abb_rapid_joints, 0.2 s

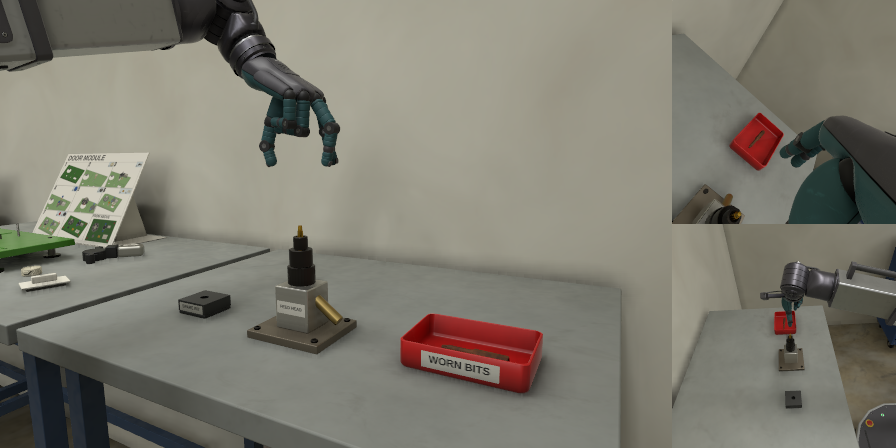R joints 8 102 138 -36 -93 74, 668 -197 255, -1 0 -100, 6 -100 0, 80, tips 15 0 122, 24 95 122, 6 96 123, -8 31 78, -18 32 70. Torso joints 691. Base. Camera 133 -586 264, 84 52 -16, 52 -85 -2
MoveAbsJ [8.2,101.6,138.4,-36.3,-92.9,73.7], vmax, fine, tool0;
g_MoveTo 79.9;
Set_thumb [14.8,0.2,122.1];
Set_index [24.2,94.7,121.8];
Set_middle [5.9,95.6,122.8];
Set_ring [-8.3,31.4,78.1];
Set_little [-18.2,32.2,70.1];
Set_torso [690.9];
Set_base [0.0,0.0,0.0];

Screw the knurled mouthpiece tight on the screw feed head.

Stop;
